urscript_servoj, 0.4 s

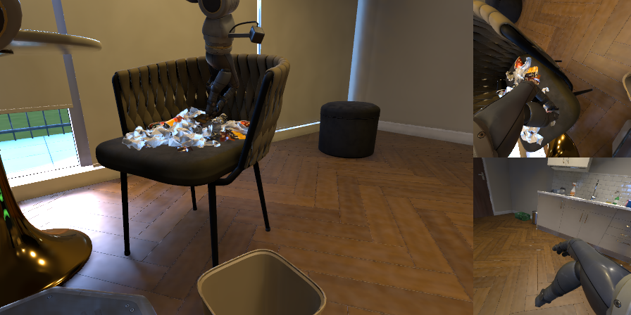R joints -82 45 65 116 -86 -76 67, 467 -191 795, 54 -12 -83, 19 -95 25, 96, tips 15 -12 123, 21 106 124, 4 106 125, -13 107 122, -28 104 102. L joints 29 85 -118 80 -110 73 -107, 488 208 578, -45 14 -88, -85 -35 38, 0, tips 12 -40 125, 17 -51 126, 6 -45 63, -10 -43 56, -22 -42 51. Torso joints 346. Camera 135 -367 678, 56 77 -31, 80 -60 -2
servoj([-1.4326, 0.7823, 1.1354, 2.0316, -1.5005, -1.3254, 1.1766]) # right
rq_move(0) # right
set_thumb([0.015, -0.012, 0.123]) # right
set_index([0.021, 0.106, 0.124]) # right
set_middle([0.004, 0.106, 0.125]) # right
set_ring([-0.013, 0.107, 0.122]) # right
set_little([-0.028, 0.104, 0.102]) # right
servoj([0.5125, 1.4877, -2.0574, 1.3988, -1.9173, 1.2676, -1.8617]) # left
rq_move(255) # left
set_thumb([0.012, -0.040, 0.125]) # left
set_index([0.017, -0.051, 0.126]) # left
set_middle([0.006, -0.045, 0.063]) # left
set_ring([-0.010, -0.043, 0.056]) # left
set_little([-0.022, -0.042, 0.051]) # left
set_torso([0.346])

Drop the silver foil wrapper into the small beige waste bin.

servoj([0.4112, 1.3455, -2.0222, 1.3596, -1.9061, 1.2429, -1.5245]) # left
set_thumb([0.017, -0.064, 0.115]) # left
set_index([0.021, -0.028, 0.115]) # left
set_little([-0.021, -0.042, 0.051]) # left
